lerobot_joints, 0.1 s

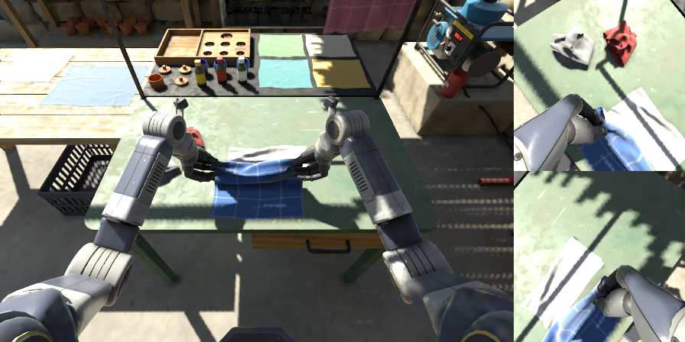R joints 22 40 -40 76 31 -90 108, 584 -113 917, 17 74 -65, 19 -67 -72, 0, tips 16 46 123, 23 53 126, 3 46 125, -13 47 121, -28 49 109. L joints 21 39 -37 76 30 -90 107, 583 117 915, 18 -74 -65, -19 -67 72, 0, tips 16 -43 125, 22 -52 126, 7 -49 126, -13 -47 121, -28 -49 109. Torso joints 641. Base. Head 0 52. Camera 110 0 1495, 61 0 -79, 0 -100 0
{"right_j1.pos": 21.5, "right_j2.pos": 40.5, "right_j3.pos": -39.6, "right_j4.pos": 75.9, "right_j5.pos": 31.3, "right_j6.pos": -89.7, "right_j7.pos": 108.0, "right_grip.pos": 0, "right_thumb_x.pos": 15.7, "right_thumb_y.pos": 46.2, "right_thumb_z.pos": 123.4, "right_index_x.pos": 22.5, "right_index_y.pos": 52.8, "right_index_z.pos": 126.4, "right_middle_x.pos": 2.6, "right_middle_y.pos": 45.6, "right_middle_z.pos": 125.0, "right_ring_x.pos": -12.9, "right_ring_y.pos": 47.1, "right_ring_z.pos": 121.4, "right_little_x.pos": -27.9, "right_little_y.pos": 48.9, "right_little_z.pos": 109.1, "left_j1.pos": 20.7, "left_j2.pos": 39.2, "left_j3.pos": -36.8, "left_j4.pos": 76.3, "left_j5.pos": 29.5, "left_j6.pos": -90.2, "left_j7.pos": 106.9, "left_grip.pos": 0, "left_thumb_x.pos": 16.1, "left_thumb_y.pos": -42.9, "left_thumb_z.pos": 125.2, "left_index_x.pos": 22.0, "left_index_y.pos": -51.7, "left_index_z.pos": 126.1, "left_middle_x.pos": 7.3, "left_middle_y.pos": -49.4, "left_middle_z.pos": 126.4, "left_ring_x.pos": -12.7, "left_ring_y.pos": -46.9, "left_ring_z.pos": 121.4, "left_little_x.pos": -27.9, "left_little_y.pos": -49.3, "left_little_z.pos": 108.7, "t1.pos": 640.9, "forward.pos": 0.0, "left.pos": 0.0, "turn_left.pos": 0.0, "pan.pos": 0.0, "tilt.pos": 52.0}

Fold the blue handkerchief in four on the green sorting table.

{"right_j1.pos": 20.2, "right_j2.pos": 42.8, "right_j3.pos": -38.8, "right_j4.pos": 71.2, "right_j5.pos": 32.1, "right_j6.pos": -87.8, "right_j7.pos": 106.8, "right_grip.pos": 0, "right_thumb_x.pos": 19.8, "right_thumb_y.pos": 77.1, "right_thumb_z.pos": 105.9, "right_index_x.pos": 18.3, "right_index_y.pos": 28.6, "right_index_z.pos": 114.8, "right_middle_x.pos": 4.7, "right_middle_y.pos": 37.5, "right_middle_z.pos": 119.9, "right_ring_x.pos": -12.9, "right_ring_y.pos": 47.1, "right_ring_z.pos": 121.4, "right_little_x.pos": -27.9, "right_little_y.pos": 48.8, "right_little_z.pos": 109.1, "left_j1.pos": 19.8, "left_j2.pos": 42.2, "left_j3.pos": -37.5, "left_j4.pos": 71.6, "left_j5.pos": 31.2, "left_j6.pos": -88.2, "left_j7.pos": 106.7, "left_grip.pos": 0, "left_thumb_x.pos": 20.1, "left_thumb_y.pos": -80.4, "left_thumb_z.pos": 105.1, "left_index_x.pos": 18.9, "left_index_y.pos": -28.4, "left_index_z.pos": 115.0, "left_middle_x.pos": 4.8, "left_middle_y.pos": -37.1, "left_middle_z.pos": 118.9, "left_ring_x.pos": -12.7, "left_ring_y.pos": -46.8, "left_ring_z.pos": 121.4, "left_little_x.pos": -27.8, "left_little_y.pos": -49.9, "left_little_z.pos": 109.2, "t1.pos": 641.4, "forward.pos": 0.0, "left.pos": 0.0, "turn_left.pos": 0.0, "pan.pos": 0.0, "tilt.pos": 51.9}
